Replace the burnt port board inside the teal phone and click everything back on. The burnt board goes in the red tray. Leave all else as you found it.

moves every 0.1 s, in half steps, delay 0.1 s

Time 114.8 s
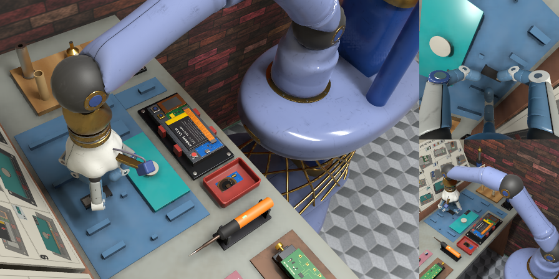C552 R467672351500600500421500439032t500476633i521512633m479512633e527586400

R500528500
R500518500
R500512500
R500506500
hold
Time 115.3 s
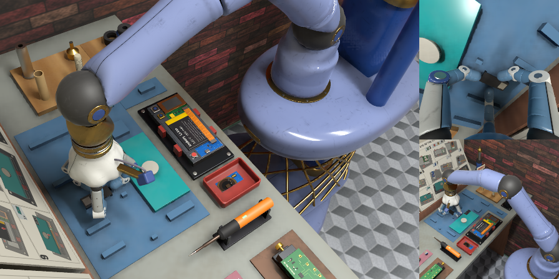C552 R467677351500600500420500440032t500476633i521512633m479512633e527587400

hold
Rt500507500i495497500m505497500
Rt500512500i490494500m510494500
Rt500502499i498499499m502499499
Rt500502498i496498497m504498497
Ri496498496m504498496
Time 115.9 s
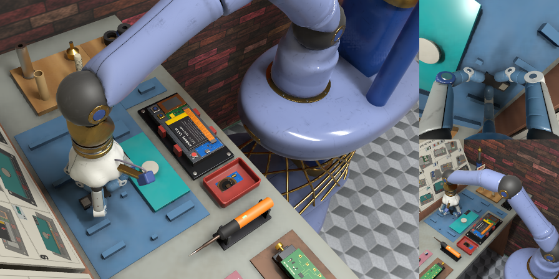C552 R467677351499600500420499440022t500482633i517509633m483509633e527587400

Rt500503499
hold
hold
R500496500
R500490500
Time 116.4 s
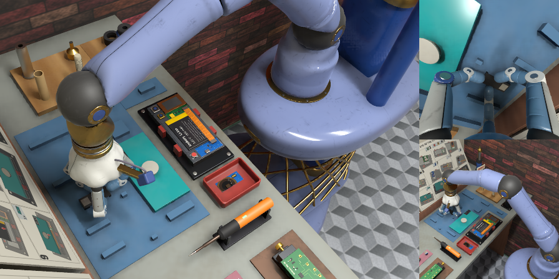C552 R467677351500600500420500440021t500483632i516509632m483509632e527587400

R501478502
R505470504
R518460510
R534454519
R557464532
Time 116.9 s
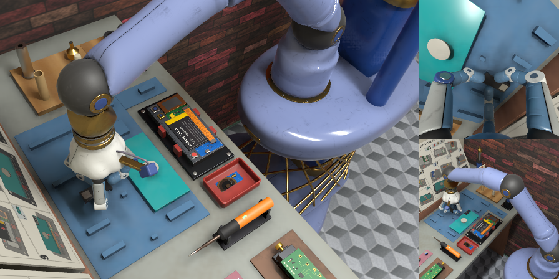C552 R470669353499600500420499440021t500483632i516509632m483509632e531582403

R577480542
R590492548
R593498551
R593500551
R593500551
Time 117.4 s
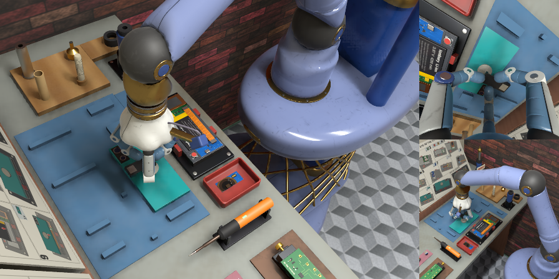C552 R489666363499600499420499440020t500483632i516509632m483509632e545570414

R593500551502500499500
R588500547
R575504541
R561510533
R538514520
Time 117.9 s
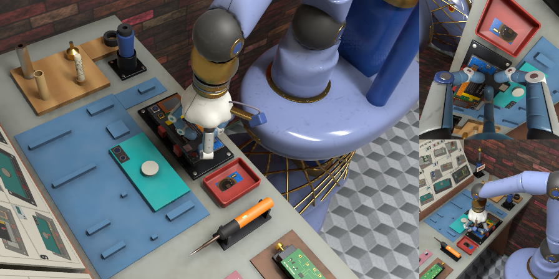C552 R514666377499600499420499440020t500483632i516509632m483509632e561562431

R518514510
R506510502
hold
R500500500
hold
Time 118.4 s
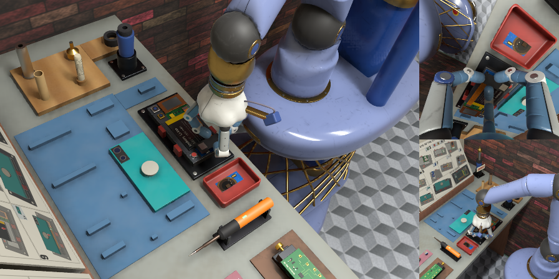C552 R518669379500600500420500440020t500483632i516509632m483509632e562562431

hold
R500502500501498498500
R500506500501498496500
R498508499
R498506499501500498500
R500504500
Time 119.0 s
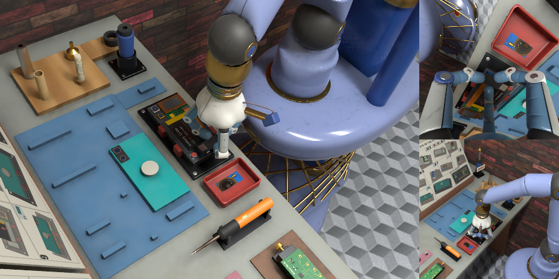C552 R518670379501600500421501439020t500483632i516509632m483509632e561562430

R500504500
hold
Ri497499499m503499499
Rt500501500i499500500m501500500
Rt500499500i501500500m499500500
Rt500498500i501501500m499501500
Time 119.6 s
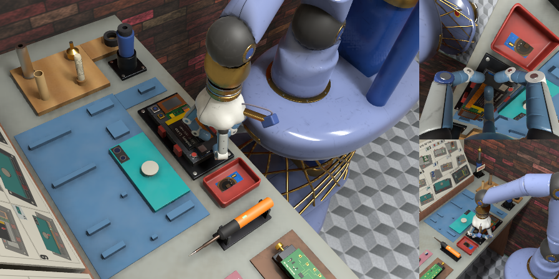C552 R518670379502600501421502439020t500483632i516509632m483509632e560562429

Rt500497500i502501500m498501500
Rt500497500i503502500m497502500
Rt500494500i505503500m495503500
hold
Ri503502501m498502501
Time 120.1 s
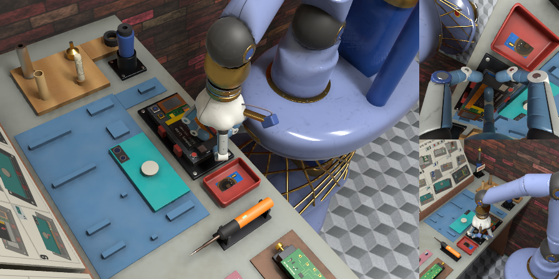C552 R518671379502600501421502439031t500477632i520511632m479511632e560562429

Rm499501501
Rt500499500
Rm499501501
hold
Rm499502501
hold
R500498500
R500490500
R498482499
